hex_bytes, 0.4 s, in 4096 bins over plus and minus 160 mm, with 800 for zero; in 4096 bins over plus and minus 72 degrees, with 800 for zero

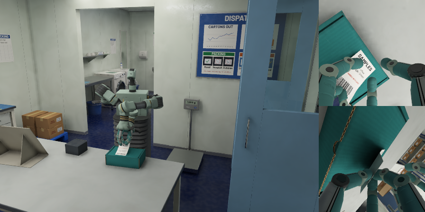R -233 687 1545, -15 67 -73, -14 -74 -66, 0, tips 0 -7 146, 6 4 146, -6 4 146. L -236 652 1452, -7 97 -25, -24 -25 -94, 36, tips 0 26 146, 22 -13 146, -22 -13 146. Base. Camera 1619, 0 26 97, 100 -1 0

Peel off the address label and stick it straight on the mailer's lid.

80375E83F800800800FFF8008008008008008008008008007E87809BE800800800BF5800800800800800800800800800800800800
